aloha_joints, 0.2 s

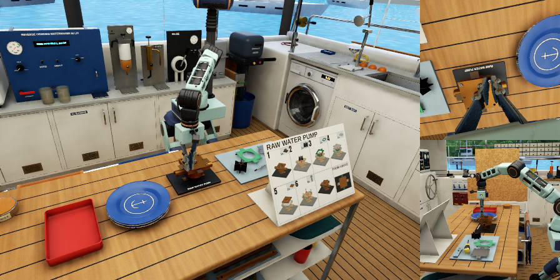R joints 12 49 -32 64 25 73 133, 579 -295 113, 0 -1 -100, 10 -100 1, 8. Torso joints 237. Base. Camera 1385 -662 745, -75 43 -50, 47 88 5
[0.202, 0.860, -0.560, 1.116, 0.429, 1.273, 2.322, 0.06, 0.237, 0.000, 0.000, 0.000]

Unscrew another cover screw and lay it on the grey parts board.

[0.258, 0.838, -0.452, 1.117, 0.353, 1.256, 1.845, 0.00, 0.237, 0.000, 0.000, 0.000]
